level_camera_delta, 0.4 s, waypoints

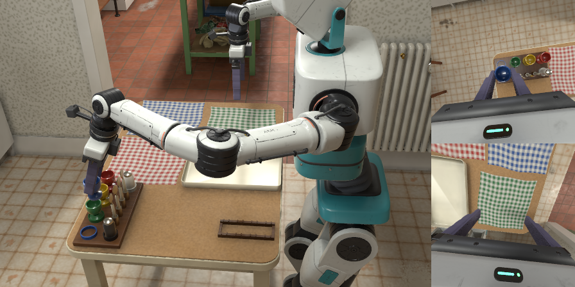R 43 848 1542, 0 100 0, 14 0 99, 128. L -357 822 1007, -33 94 4, 13 0 99, 43. Base. Camera 1017, -3 58 82, 100 5 0

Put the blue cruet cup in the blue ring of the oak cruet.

R500500500500500500500 L460543495500500501495
